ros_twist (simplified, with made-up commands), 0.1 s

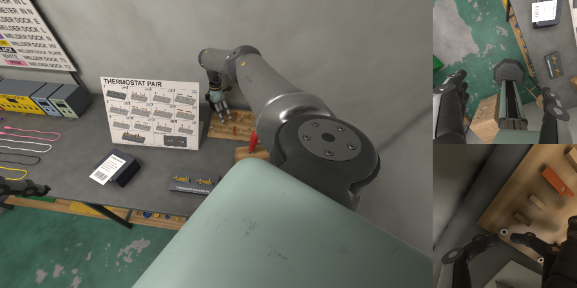R 550 -632 25, -3 1 -100, -96 29 3, 16, tips 0 -18 129, 23 102 129, 0 16 130, -23 101 130. L 398 102 403, 0 0 -100, 0 -100 0, 126, tips 0 76 145, 23 -74 147, 0 -74 147, -23 -74 147. Base. Head -52 52. Camera 102 -61 670, 38 -48 -79, -79 -62 0

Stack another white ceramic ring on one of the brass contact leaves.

right_twist: {linear: {x: -0.002, y: 0.000, z: -0.023}, angular: {x: 0.00, y: 0.00, z: 0.00}}
right_gripper: {position: 0.016}
right_thumb: {thumb_x: 0.000, thumb_y: 0.000, thumb_z: 0.000}
right_index: {index_x: 0.000, index_y: 0.000, index_z: 0.000}
right_middle: {middle_x: 0.000, middle_y: 0.000, middle_z: 0.000}
right_ring: {ring_x: 0.000, ring_y: 0.000, ring_z: 0.000}
left_twist: {linear: {x: 0.000, y: 0.000, z: 0.000}, angular: {x: 0.00, y: 0.00, z: 0.00}}
left_gripper: {position: 0.126}
left_thumb: {thumb_x: 0.000, thumb_y: 0.000, thumb_z: 0.000}
left_index: {index_x: 0.000, index_y: 0.000, index_z: 0.000}
left_middle: {middle_x: 0.000, middle_y: 0.000, middle_z: 0.000}
left_ring: {ring_x: 0.000, ring_y: 0.000, ring_z: 0.000}
cmd_vel: {linear: {x: 0.000, y: 0.000}, angular: {z: 0.00}}
head: {pan: 0.00, tilt: 0.00}
